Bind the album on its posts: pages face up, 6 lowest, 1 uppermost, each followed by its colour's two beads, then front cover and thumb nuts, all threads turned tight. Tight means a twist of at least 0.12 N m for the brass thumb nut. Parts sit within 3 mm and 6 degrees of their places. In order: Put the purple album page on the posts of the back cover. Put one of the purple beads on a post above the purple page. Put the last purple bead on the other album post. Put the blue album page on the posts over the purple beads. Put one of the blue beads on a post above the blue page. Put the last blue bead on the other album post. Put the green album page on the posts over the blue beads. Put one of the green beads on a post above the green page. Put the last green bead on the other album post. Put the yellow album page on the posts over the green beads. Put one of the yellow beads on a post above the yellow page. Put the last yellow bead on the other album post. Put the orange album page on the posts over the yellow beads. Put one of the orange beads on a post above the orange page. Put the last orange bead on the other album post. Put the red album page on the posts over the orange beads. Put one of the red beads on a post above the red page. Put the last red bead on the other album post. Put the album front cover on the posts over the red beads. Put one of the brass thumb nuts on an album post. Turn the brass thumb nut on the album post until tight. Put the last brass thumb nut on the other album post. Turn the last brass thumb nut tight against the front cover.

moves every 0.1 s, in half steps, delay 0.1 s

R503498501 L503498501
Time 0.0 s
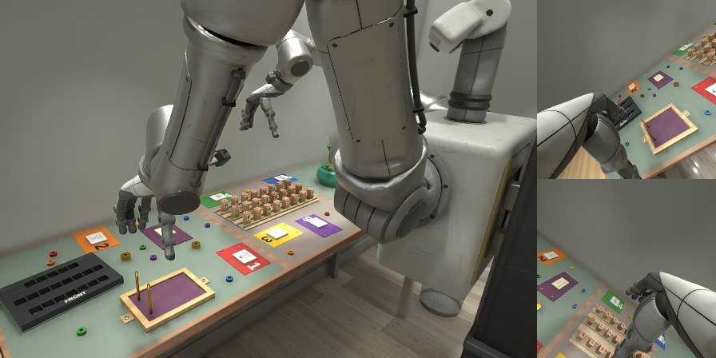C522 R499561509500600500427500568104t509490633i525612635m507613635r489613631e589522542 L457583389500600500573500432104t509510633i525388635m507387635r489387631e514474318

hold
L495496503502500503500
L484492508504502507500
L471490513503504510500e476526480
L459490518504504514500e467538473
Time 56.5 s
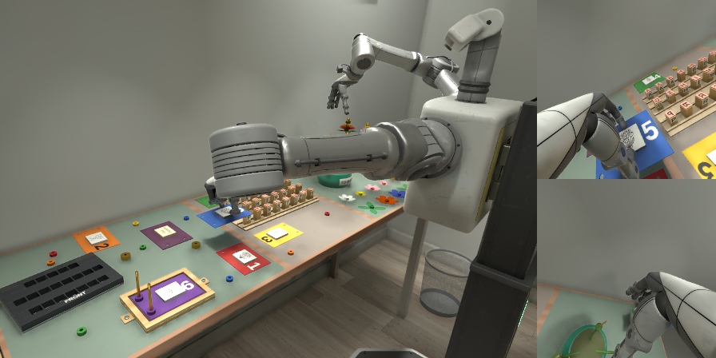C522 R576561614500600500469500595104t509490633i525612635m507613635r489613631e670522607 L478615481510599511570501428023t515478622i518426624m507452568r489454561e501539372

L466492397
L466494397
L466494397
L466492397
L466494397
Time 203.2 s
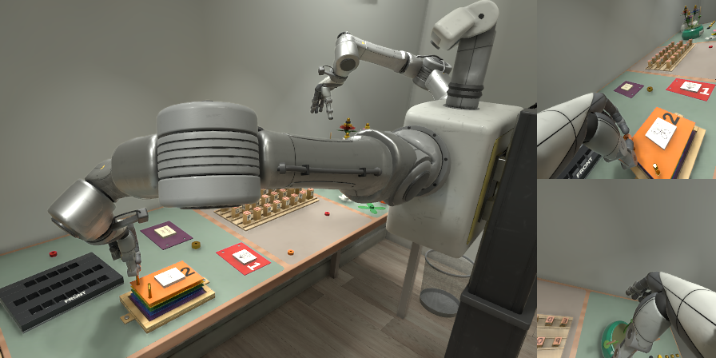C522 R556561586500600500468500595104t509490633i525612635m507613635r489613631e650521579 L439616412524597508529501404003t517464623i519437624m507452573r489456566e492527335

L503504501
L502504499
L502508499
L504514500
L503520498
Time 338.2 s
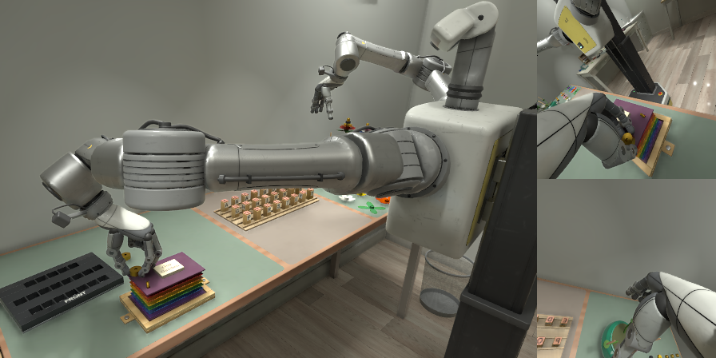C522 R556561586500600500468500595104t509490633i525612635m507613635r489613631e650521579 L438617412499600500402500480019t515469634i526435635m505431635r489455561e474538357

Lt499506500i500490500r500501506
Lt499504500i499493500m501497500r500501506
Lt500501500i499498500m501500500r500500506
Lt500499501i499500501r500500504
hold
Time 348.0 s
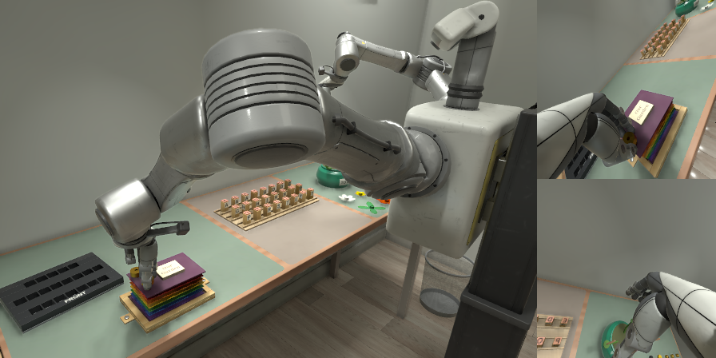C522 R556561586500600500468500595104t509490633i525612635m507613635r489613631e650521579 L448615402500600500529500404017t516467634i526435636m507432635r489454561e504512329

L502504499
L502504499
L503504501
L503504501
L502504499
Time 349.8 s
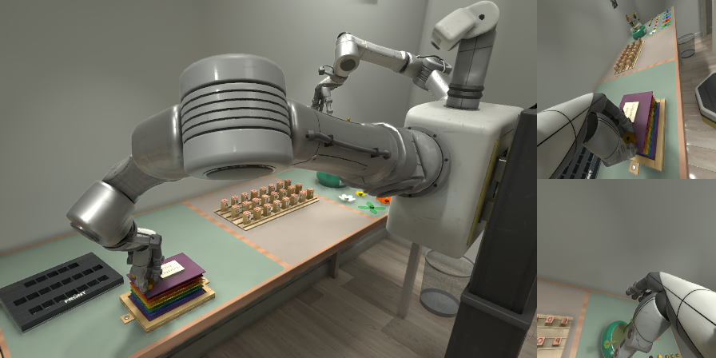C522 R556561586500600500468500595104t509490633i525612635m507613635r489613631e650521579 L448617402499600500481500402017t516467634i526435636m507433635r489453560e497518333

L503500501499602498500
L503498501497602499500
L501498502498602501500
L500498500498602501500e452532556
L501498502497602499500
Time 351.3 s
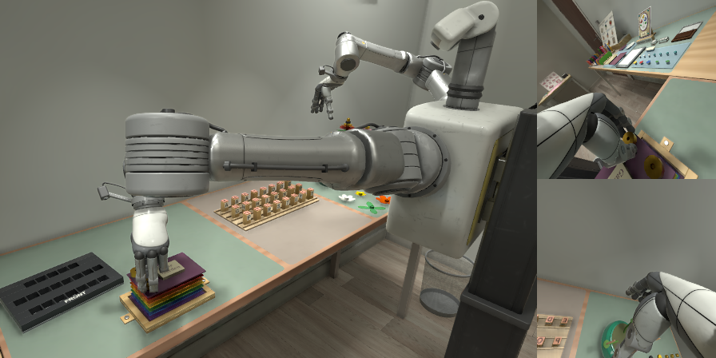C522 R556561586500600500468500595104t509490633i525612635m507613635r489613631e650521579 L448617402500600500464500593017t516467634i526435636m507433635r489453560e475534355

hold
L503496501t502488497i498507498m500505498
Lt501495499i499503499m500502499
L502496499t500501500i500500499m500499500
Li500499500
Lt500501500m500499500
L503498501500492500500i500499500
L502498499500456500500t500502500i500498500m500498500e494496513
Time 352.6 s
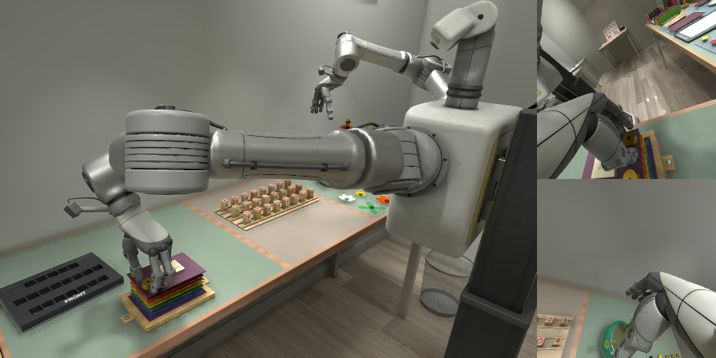C522 R556561586500600500468500595104t509490633i525612635m507613635r489613631e650521579 L448616402500600500411500545032t515474634i526425636m507426636r489456566e476533355

L503498498502392499500r500500503
L501496497501394502500
L501496497501394502500
L503498498503394501500
L503498498503394501500
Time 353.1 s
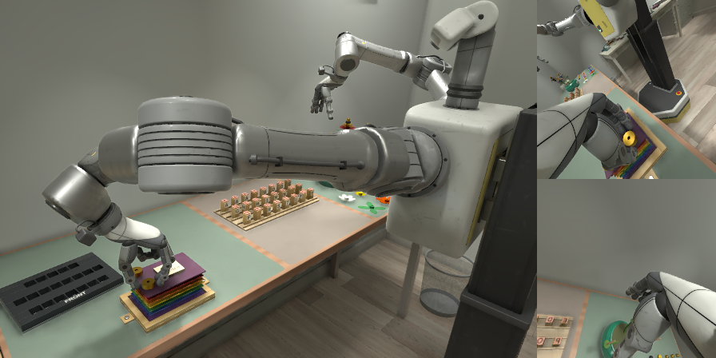C522 R556561586500600500468500595104t509490633i525612635m507613635r489613631e650521579 L448616402500600499420499440030t515472634i526426636m507426636r489457571e484527344

L503498498501394502500
L503498498501392502500
L503498498501398502500
L503496498504424502500
L504496500504452502500
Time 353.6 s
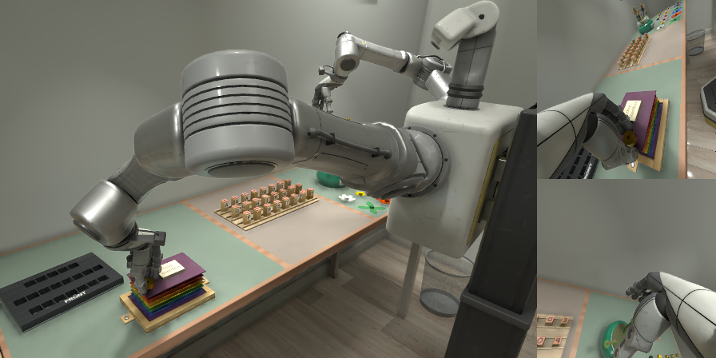C522 R556561586500600500468500595104t509490633i525612635m507613635r489613631e650521579 L448617402501600499504498400030t515472634i526426636m507426636r489457571e499516332

L503498501501466502500
L503498501499470503500
L502498499499468503500e513490495
L502498499501466502500
L505496501503476501500
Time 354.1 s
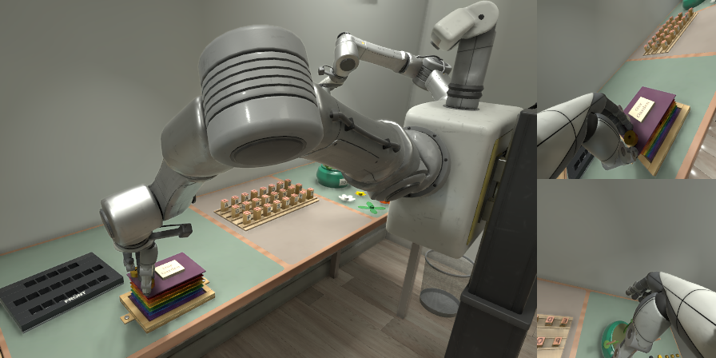C522 R556561586500600500468500595104t509490633i525612635m507613635r489613631e650521579 L447616402500600499538499407030t515472634i526426636m507426636r489457571e504512330

hold
hold
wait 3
L502498499
hold
L502498499500498500500
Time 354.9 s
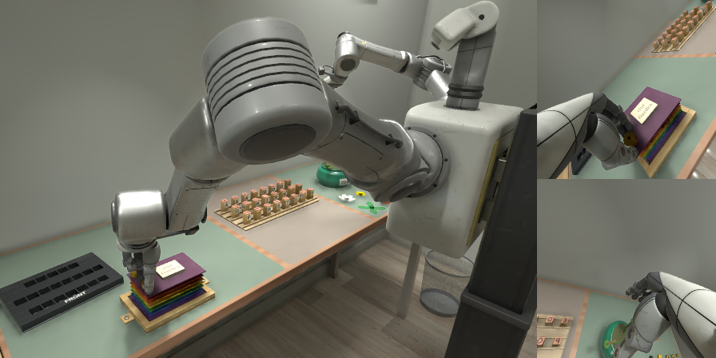C522 R556561586500600500468500595104t509490633i525612635m507613635r489613631e650521579 L448616402500600500544500410030t515472634i526426636m507426636r489457571e505510330

hold
hold
L504500500t500498500i500504500m500502500
L505500501t501495500i500507500m500505500
Li500507500m500505500
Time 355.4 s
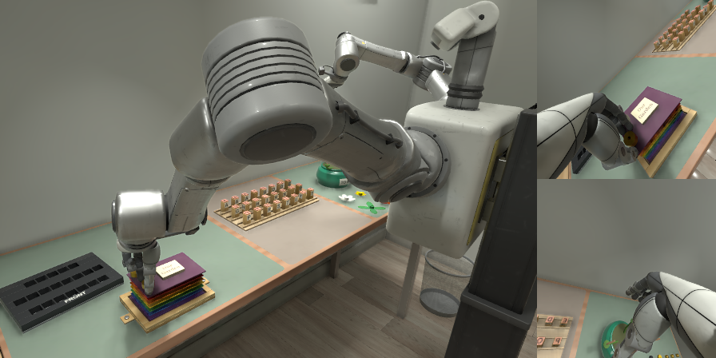C522 R556561586500600500468500595104t509490633i525612635m507613635r489613631e650521579 L448616402500600500545500411030t515472634i526427636m507426636r489457571e505510330

Lt501496500i500507499m500506500
Lt500501500i500502499m500506500
Lm500503500
Lt501494499i499504499m500502499
L502498499500502500500t501488497i499506499m500503498r500500497
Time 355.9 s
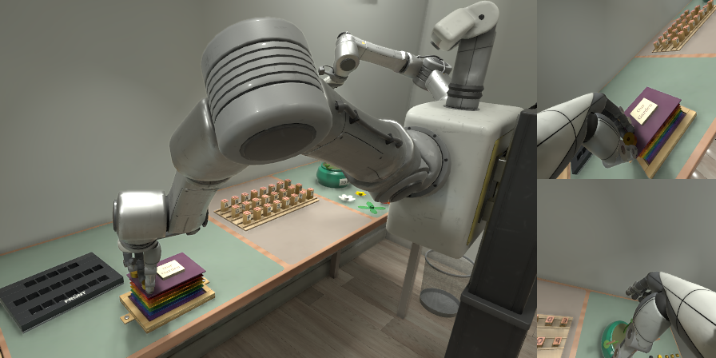C522 R556561586500600500468500595104t509490633i525612635m507613635r489613631e650521579 L448617402500600500545500411020t515470634i526434635m507433636r489457571e505510330

L501498497498512501500t501489497i499505499
L501498497498524501500t501489497i499506498m500504498r500500497
L503498501500530500500t501489497r500500497
L503498501500532500500t501488497i499507498m500505498r500500497
L503498501500530500500t501486496i499507498m500506497r500500497
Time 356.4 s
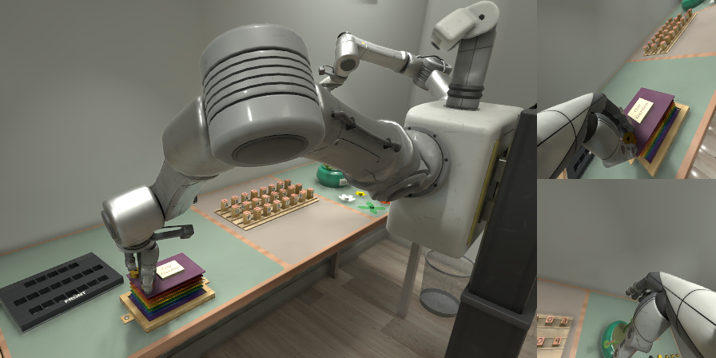C522 R556561586500600500468500595104t509490633i525612635m507613635r489613631e650521579 L448617402499600499531500405018t516468634i526435635m507433635r489457567e504512330

L503498501500530500500t501486496r500499497
L503498501500534500500t501489497i499506498m499504498r500499497
L502498499499560498500t501490498i499505499r500499497
L502498499499590498500t501490497
L501498502500604500500t501488497i498506498m500505498r500499498
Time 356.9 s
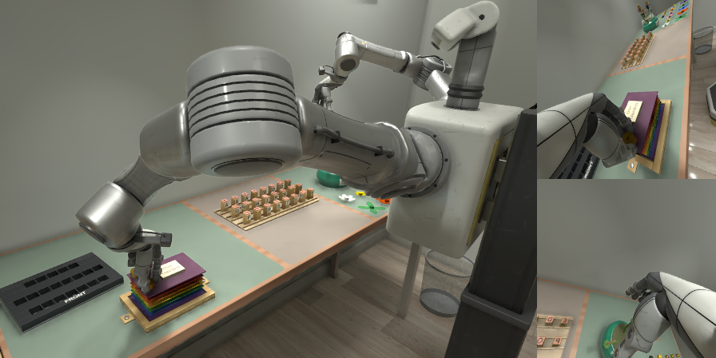C522 R556561586500600500468500595104t509490633i525612635m507613635r489613631e650521579 L448617402499600500494500400017t516467634i526435636m506433635r489455562e499516332

L501498502500606500500t501487496i498507497
L503498501499606498500t501486496r500498499
L503498501498608501500t501486496i499507498m500505498
L503498501498608501500t501486496e449536558
L503498501498608501500t501486496
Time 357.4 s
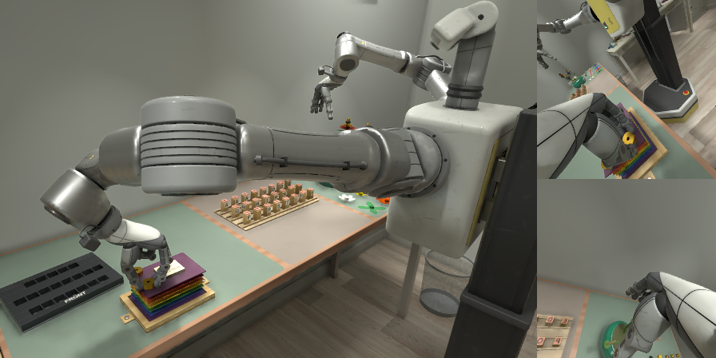C522 R556561586500600500468500595104t509490633i525612635m507613635r489613631e650521579 L448617402500600502418501442017t516467634i526435635m506433635r489454560e484528343

L501498502497606502500t501486496
L501498502497606502500t501486496e469518546
L501498502497608502500t501486496
L501498502497608502500t500486496
L501498502499606503500t500487496
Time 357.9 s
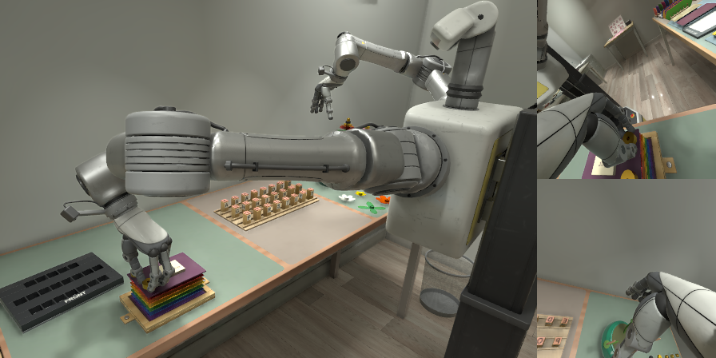C522 R556561586500600500468500595104t509490633i525612635m507613635r489613631e650521579 L448617402501600501412500548017t516467634i526435636m506433635r489453560e476533355

L501496502499602503500t500487496
L503496501499566503500t500487496
L503498501499526503500t500487496
Lt500489497i498507498m500504498
Lt500491498i498506498m500503499
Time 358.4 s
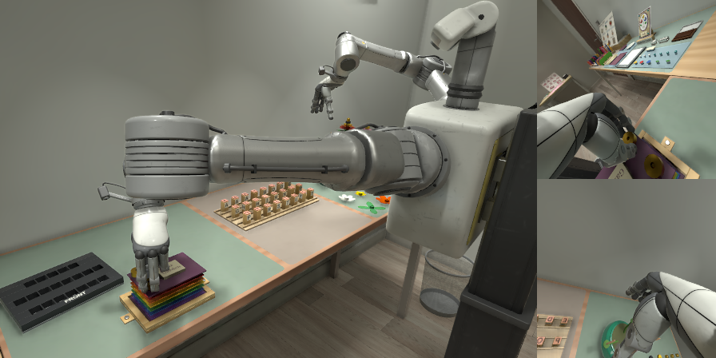C522 R556561586500600500468500595104t509490633i525612635m507613635r489613631e650521579 L448617402501600500464500593017t516467634i526435636m506433635r489453560e475534355

Lt500491498
Lt500493498i499506498
L503496501t500497499i500503499m500502499
Lt500500499i501500500m500500499
Lt500501500i500499500m500499500
L502496499m500499500
Lt500501500i499499500m500499500
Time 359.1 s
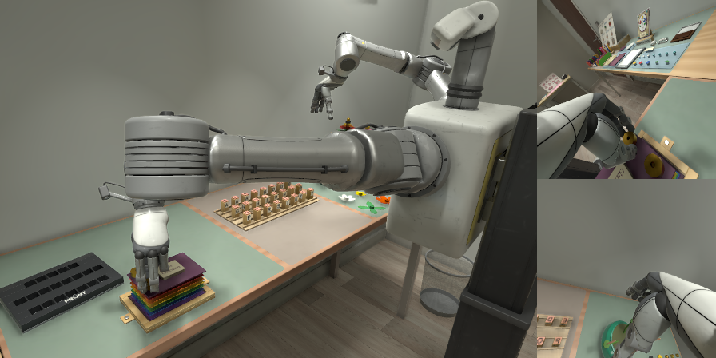C522 R556561586500600500468500595104t509490633i525612635m507613635r489613631e650521579 L448617402501600500464500593020t516468634i527432636m506431635r489453560e476534355

L502496499500496500500t500502500i499498500m500498500
L502498499500464500500t499504500i499494500m500495500r500501502e494496513
L503498501500424500500i500493499r500502506
L503498501500402500500i500496499m500498500r500503507
L502498499500396500500i500499500r500502507
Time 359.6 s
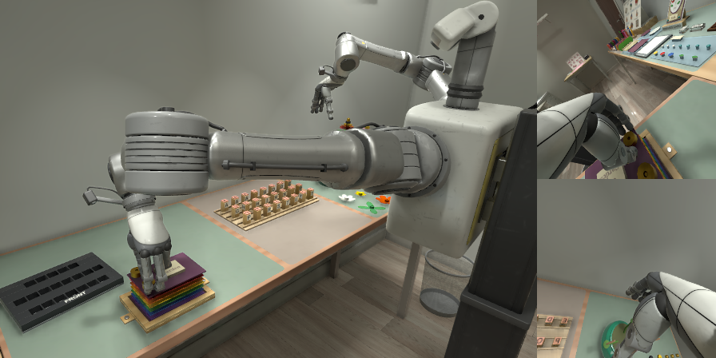C522 R556561586500600500468500595104t509490633i525612635m507613635r489613631e650521579 L448616402500600500432500573030t515472634i526426635m506426635r489455564e475533356

L501498497500396500500r500501505
L503498498502396499500
L503498498502396499500m501500500r500500502
L502496499501394502500
L502496499501394502500
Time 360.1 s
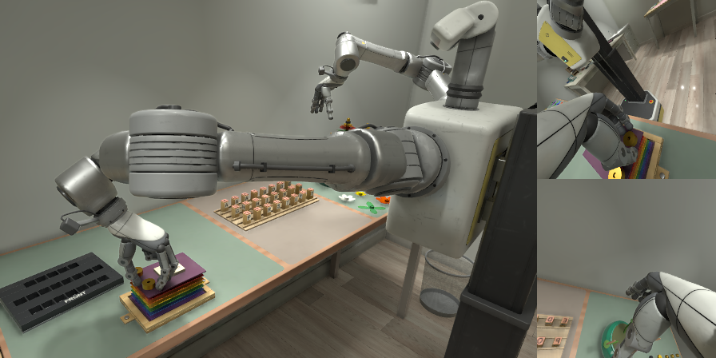C522 R556561586500600500468500595104t509490633i525612635m507613635r489613631e650521579 L448617402500600500401500484030t515473634i526426636m507427635r489456571e479531350

L503496498503396501500
L503498498503396501500
L503498498503396501500
L502498496503396501500
L503496498501398502500
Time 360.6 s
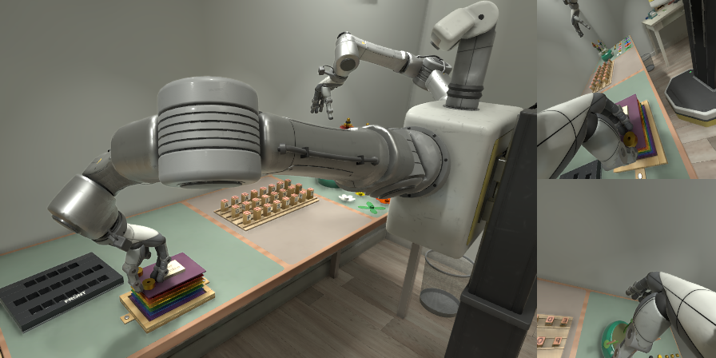C522 R556561586500600500468500595104t509490633i525612635m507613635r489613631e650521579 L448616402500600499451499413030t515473634i526426636m507427635r489456571e492522337

L502496499501414502500
L504496500501438502500
L504498500501450502500
L502500499502454503500
L503498501502462503500
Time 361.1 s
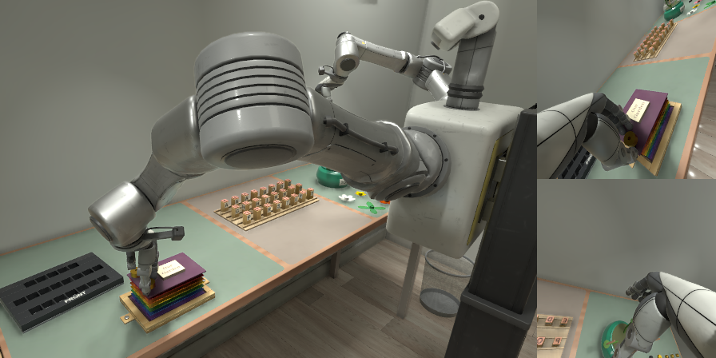C522 R556561586500600500468500595104t509490633i525612635m507613635r489613631e650521579 L448616402500600499526499403030t515473634i526426636m507427635r489456571e502513331

L506496503
L505496501501496502500
hold
L502498499500500500500
hold
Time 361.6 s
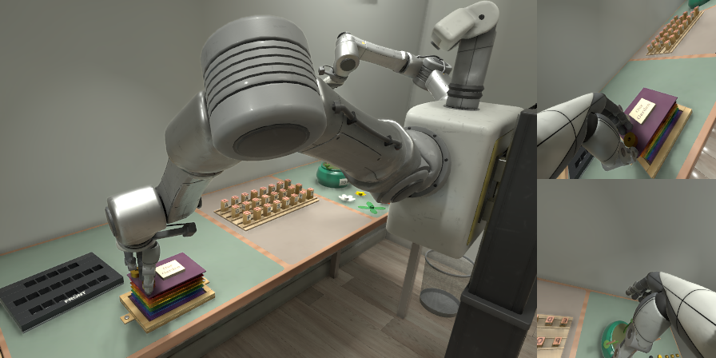C522 R556561586500600500468500595104t509490633i525612635m507613635r489613631e650521579 L448616402500600500538500407030t515473634i526426636m507427635r489456571e504510331

hold
L503500498t500498500i500504500m500503500
L505502497t501496500i500506500m500505500
Li500506499
Lt501496500i500506499m500505500
Li500506500m499500500
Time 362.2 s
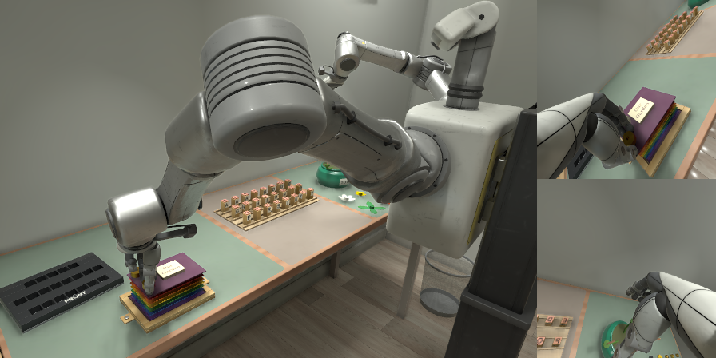C522 R556561586500600500468500595104t509490633i525612635m507613635r489613631e650521579 L448617402500600500538500407022t515469634i526431636m507430635r489456571e504510331

Lt500501500i500499500m500501500
Lt500496499i499501499m500503499
L502498499500502500500t501491497i499503498m500505498r500500497
L501498497500518500500t500492498i499503499
L501498497500538500500t500492498i499504499r500500497
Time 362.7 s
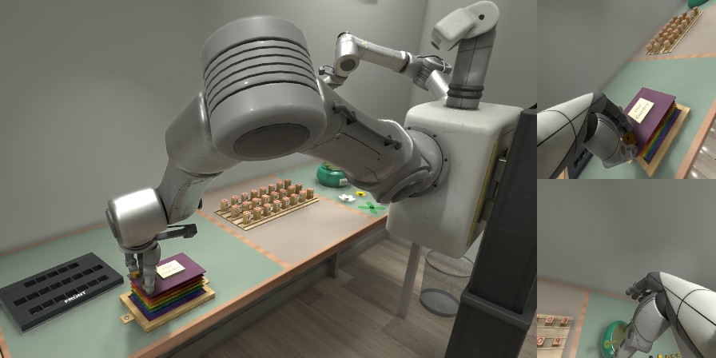C522 R556561586500600500468500595104t509490633i525612635m507613635r489613631e650521579 L448617402500600500537500407019t516468634i525433635m507432635r489456570e504510331

L503498501500546500500t500492498m500505498r500500497
L502496503500548500500t500491498i499505499r500500497
L503496501500560500500t500489497m500506498r500500497
L503498501499584498500t500488497i500505498r500499497
L503498501499600498500t500487497i500506498m499507498r500499497
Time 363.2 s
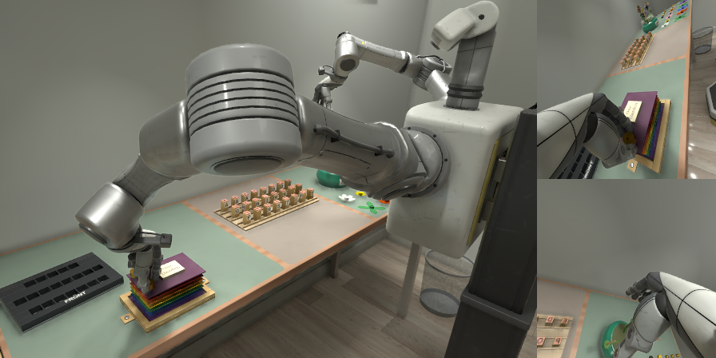C522 R556561586500600500468500595104t509490633i525612635m507613635r489613631e650521579 L448617401499600500495500400018t516467634i525434635m507432635r489456565e499516332

L501498502499604498500t500487497r500499497
L503496501499604498500t500488497e440544552
L503496501500604500500t500488496r500499498
L503498501498606501500t500488496
L503498501497606499500t500488496r499498499
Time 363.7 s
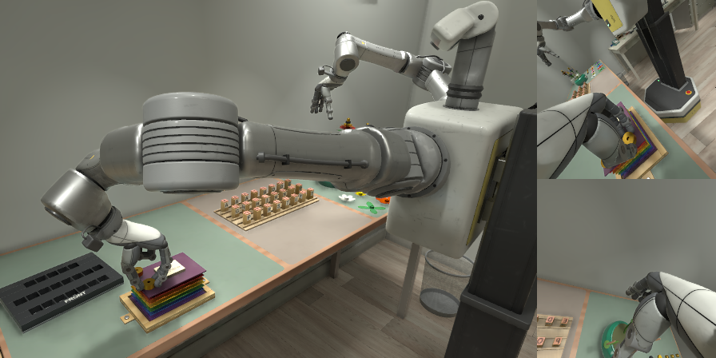C522 R556561586500600500468500595104t509490633i525612635m507613635r489613631e650521579 L448617402500600502415501448017t516467634i526434635m506433635r489455561e485527343

L501496502497604499500t500488497e460526554
L503498501498604501500t500488497
L503496501498606501500t500488497e477510537
L503496501497606502500t500488496
L503498501498604504500t500488496
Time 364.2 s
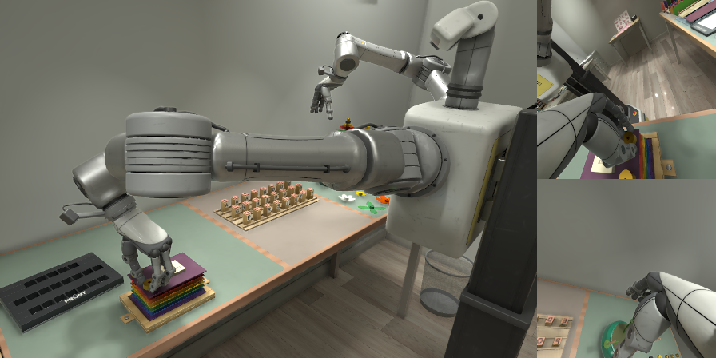C522 R556561586500600500468500595104t509490633i525612635m507613635r489613631e650521579 L448617401501600502406500533017t516467634i526434635m506433635r488453560e476533354

L503498501499604503500t499488496
L503496501498582501500t499488497
L503496501498540501500t499488497
Lt499488497
Lt499488497
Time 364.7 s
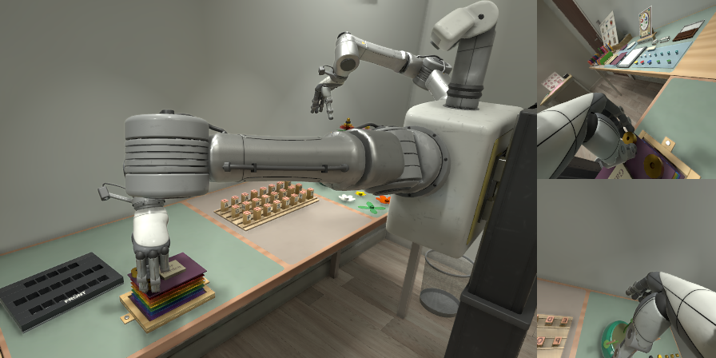C522 R556561586500600500468500595104t509490633i525612635m507613635r489613631e650521579 L448617402501600500464500593017t516467634i526434635m506433635r488453560e476534355

Lt499488497
Lt499494498i499503499m500503498
Lt500500499i500501500m500501500
L502494499t500501500i500499500m500499500
hold
Lt500501500i500499500m500499500
L503498501i500499500m500499500
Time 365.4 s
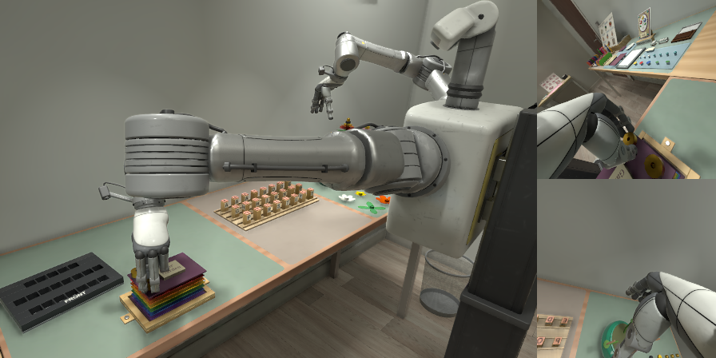C522 R556561586500600500468500595104t509490633i525612635m507613635r489613631e650521579 L448616402501600500464500593021t515469634i526433635m506431636r488453560e476534355

L503498501500476500500t499504500i500496500m500496500
L502498499500434500500t500503500
L502498499500408500500t500501500e496494509
L502500499500398500500t500501500i500498500m500498500r500502504
L502498499500398500500i500498500r501503507
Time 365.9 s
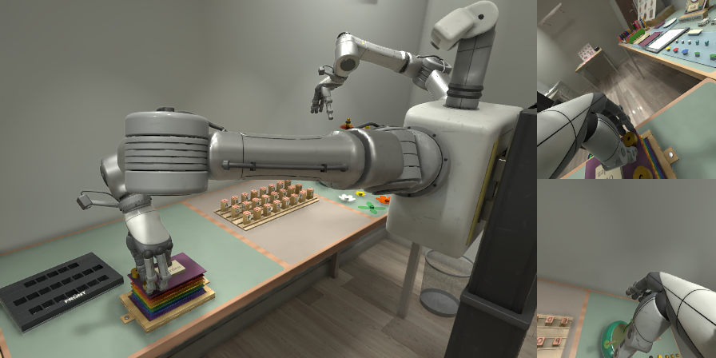C522 R556561586500600500468500595104t509490633i525612635m507613635r489613631e650521579 L448616402500600500423500564027t515472634i526429635m506427636r488453560e475533356

L502496499502398499500r501503507
L502496499503396501500i499499500r500501506
L502498499501396502500m501500499r500500504
L503498498500396500500r500500503
L503498498502398499500m501500500
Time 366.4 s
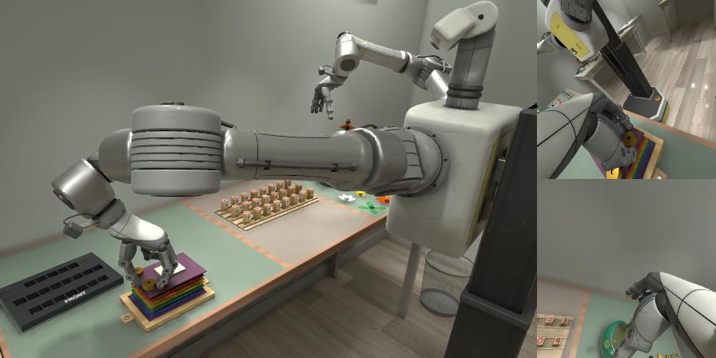C522 R556561586500600500468500595104t509490633i525612635m507613635r489613631e650521579 L448616402500600500402500481030t515472634i525427635m506426635r489456569e480530348

L502496499503398501500
L502496499503396501500
L503498498503396501500
L503498498501396502500
L503498498501408502500
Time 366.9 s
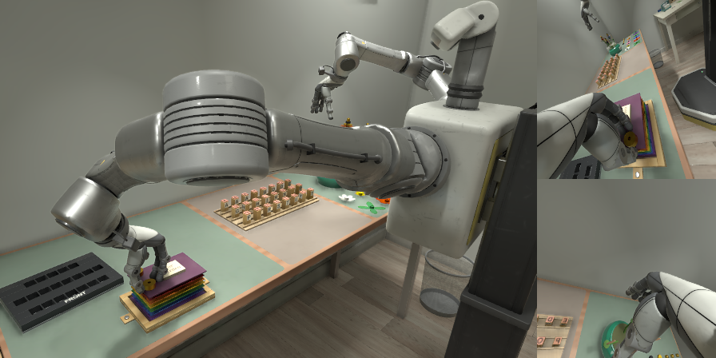C522 R556561586500600500468500595104t509490633i525612635m507613635r489613631e650521579 L448617402500600499470500405030t515472634i525427635m507426635r489456571e493520335

L503498498501426502500
L503498498501440502500
L502498499502446503500
L504496502502464503500
hold
